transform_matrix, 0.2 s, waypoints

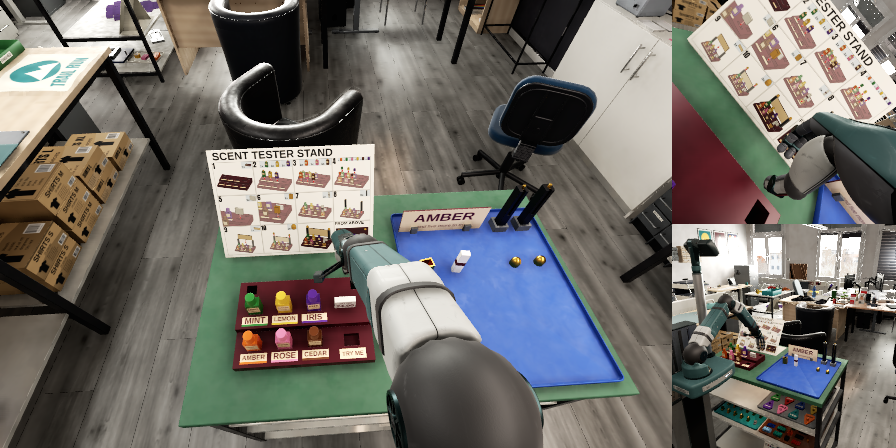R -19 657 82, 5 1 -100, -17 99 0, 38, tips 15 20 124, 21 73 126, 4 73 125. Base. Head 87 53. Camera -59 248 776, 3 61 -80, 100 -5 0
matrix: -0.984 -0.169 0.054 -0.019 -0.169 0.986 0.009 0.657 -0.055 0.000 -0.999 0.082; gripper: 0.038; thumb: 0.015 0.020 0.124; index: 0.021 0.073 0.126; middle: 0.004 0.073 0.125
base: 0.000 0.000 0.000
head: 1.520 0.920

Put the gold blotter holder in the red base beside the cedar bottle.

matrix: -0.984 -0.170 0.050 -0.018 -0.170 0.985 0.009 0.657 -0.051 0.000 -0.999 0.082; gripper: 0.039; middle: 0.004 0.074 0.125
base: 0.056 0.000 0.006
